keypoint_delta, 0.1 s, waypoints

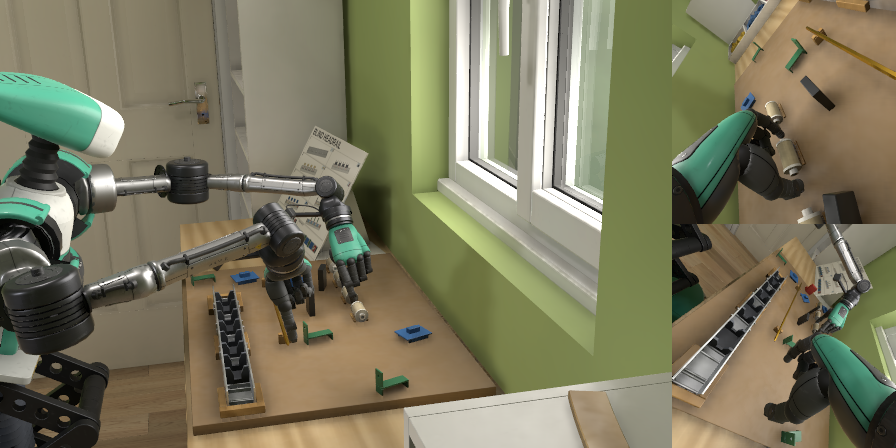R -97 546 1224, 16 99 3, -17 0 98, 44, tips 15 6 125, 15 87 125, 6 44 74, -10 40 66, -21 39 60. L 4 647 1607, 14 99 3, -20 0 98, 44, tips 15 -6 124, 15 -87 125, 6 -43 74, -10 -40 66, -21 -39 60. Base. Camera 686, -1 30 96, 100 4 0

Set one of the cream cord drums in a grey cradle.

R500499500499501504501501495t500500500i500500500m500500500r500500500l500500499 L500500500502500494499500507t500496500i500506500m500500499r500500499l499500500 B500501500
